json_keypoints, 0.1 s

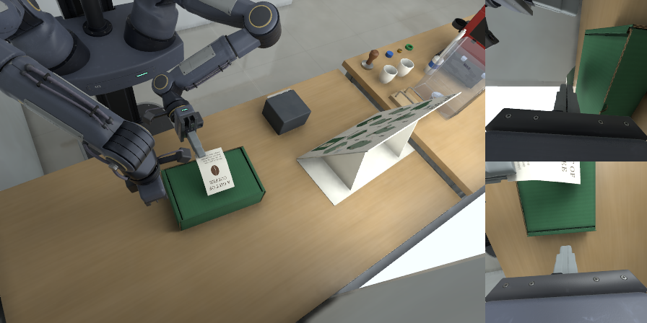R 602 -62 131, 2 13 -99, 99 -13 0, 0. L 551 78 138, 99 -4 -14, -14 2 -99, 0. Base. Camera 912 -126 817, -37 37 -85, 51 85 15
{"right": {"points": [599.8, -78.3, 250.3, 592.2, -60.9, 131.4, 612.0, -63.4, 131.4]}, "left": {"points": [431.9, 81.9, 154.6, 549.2, 77.7, 127.6, 552.0, 77.3, 147.7]}, "base": [0.0, 0.0, 0.000]}

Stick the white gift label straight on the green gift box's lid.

{"right": {"points": [599.8, -78.4, 250.4, 592.1, -61.0, 131.4, 612.0, -63.6, 131.5]}, "left": {"points": [439.9, 60.7, 155.0, 557.2, 56.5, 128.0, 560.0, 56.1, 147.8]}}
